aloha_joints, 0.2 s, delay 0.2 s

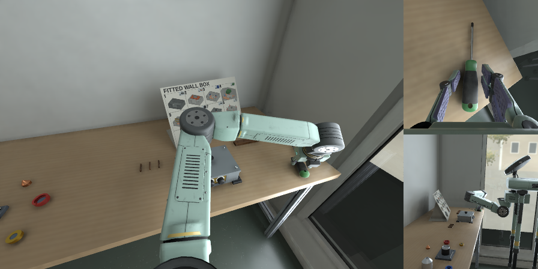R joints 11 105 91 104 103 72 -95, 521 -541 30, 30 -41 -86, -46 -85 24, 45. Torso joints 598. Base. Head -16 37. Camera 240 -23 491, 77 -21 -61, -27 -96 0
[0.186, 1.834, 1.582, 1.816, 1.804, 1.254, -1.653, 0.38, 0.598, 0.000, 0.000, 0.000, -0.272, 0.652]

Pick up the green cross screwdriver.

[0.214, 1.872, 1.676, 1.986, 2.147, 1.309, -1.963, 0.38, 0.598, 0.000, 0.000, 0.000, -0.271, 0.652]
